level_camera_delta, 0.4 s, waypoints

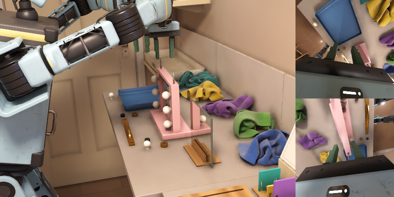R 43 311 1349, -1 100 0, -99 -1 -16, 42. L -46 332 1582, 1 100 0, 87 -1 -50, 43. Base. Camera 586, -2 33 94, 100 6 0

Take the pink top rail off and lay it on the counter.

R499571503500499500500 L500500500
